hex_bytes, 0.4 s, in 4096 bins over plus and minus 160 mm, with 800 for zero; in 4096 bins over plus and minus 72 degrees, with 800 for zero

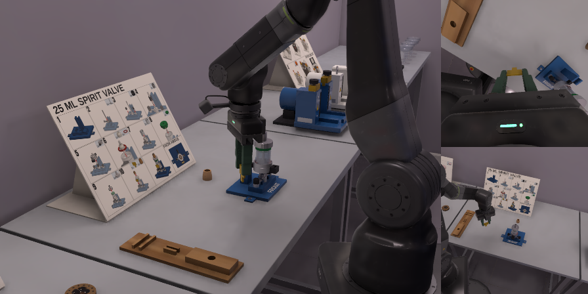R 51 438 1075, -1 100 0, -27 0 96, 33. Base. Camera 578, 0 34 94, 100 0 0

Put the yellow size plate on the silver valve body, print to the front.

4D1B2F6B3807807A41FFF800800800
